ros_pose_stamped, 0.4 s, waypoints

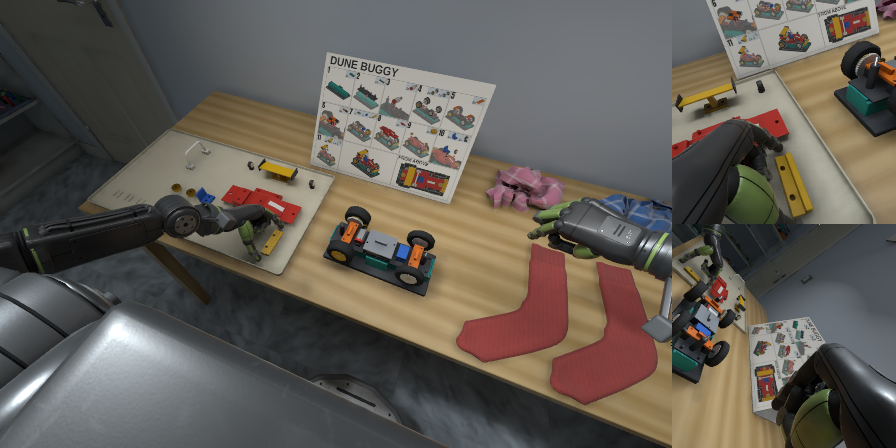R 491 -197 184, 41 33 -85, 21 87 44, 0, tips 21 44 80, 18 48 124, 6 43 75, -10 40 66, -22 39 60. L 376 322 23, -2 -43 -90, -100 3 0, 60, tips 13 4 124, 16 -97 126, 6 -44 74, -10 -41 66, -22 -39 60. Base. Head 22 55. Camera 88 28 624, 53 22 -82, 38 -93 0
right_pose: {position: {x: 0.4906, y: -0.1971, z: 0.1842}, orientation: {x: 0.149, y: 0.950, z: 0.202, w: 0.183}}
right_gripper: {position: 0.0000}
right_thumb: {thumb_x: 0.0209, thumb_y: 0.0443, thumb_z: 0.0804}
right_index: {index_x: 0.0177, index_y: 0.0476, index_z: 0.1244}
right_middle: {middle_x: 0.0057, middle_y: 0.0431, middle_z: 0.0746}
right_ring: {ring_x: -0.0098, ring_y: 0.0403, ring_z: 0.0662}
right_little: {little_x: -0.0224, little_y: 0.0390, little_z: 0.0596}
left_pose: {position: {x: 0.3765, y: 0.3219, z: 0.0229}, orientation: {x: 0.679, y: -0.700, z: 0.152, w: 0.159}}
left_gripper: {position: 0.0597}
left_thumb: {thumb_x: 0.0132, thumb_y: 0.0045, thumb_z: 0.1242}
left_index: {index_x: 0.0156, index_y: -0.0968, index_z: 0.1256}
left_middle: {middle_x: 0.0064, middle_y: -0.0435, middle_z: 0.0739}
left_ring: {ring_x: -0.0098, ring_y: -0.0406, ring_z: 0.0656}
left_little: {little_x: -0.0216, little_y: -0.0388, little_z: 0.0597}
base: {forward: 0.0000, left: 0.0000, turn_left: 0.000}
head: {pan: 0.388, tilt: 0.955}

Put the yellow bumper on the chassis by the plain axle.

right_pose: {position: {x: 0.4906, y: -0.1974, z: 0.1841}, orientation: {x: 0.149, y: 0.950, z: 0.203, w: 0.183}}
right_thumb: {thumb_x: 0.0209, thumb_y: 0.0437, thumb_z: 0.0797}
right_index: {index_x: 0.0178, index_y: 0.0469, index_z: 0.1244}
right_middle: {middle_x: 0.0059, middle_y: 0.0436, middle_z: 0.0749}
right_ring: {ring_x: -0.0098, ring_y: 0.0403, ring_z: 0.0661}
right_little: {little_x: -0.0224, little_y: 0.0390, little_z: 0.0595}
left_pose: {position: {x: 0.3775, y: 0.3187, z: 0.0308}, orientation: {x: 0.696, y: -0.718, z: -0.012, w: -0.008}}
left_gripper: {position: 0.0579}
left_thumb: {thumb_x: 0.0149, thumb_y: 0.0032, thumb_z: 0.1240}
left_index: {index_x: 0.0157, index_y: -0.0973, index_z: 0.1255}
left_middle: {middle_x: 0.0064, middle_y: -0.0437, middle_z: 0.0736}
left_ring: {ring_x: -0.0098, ring_y: -0.0408, ring_z: 0.0652}
left_little: {little_x: -0.0215, little_y: -0.0394, little_z: 0.0591}
base: {forward: 0.0001, left: 0.0002, turn_left: 0.000}
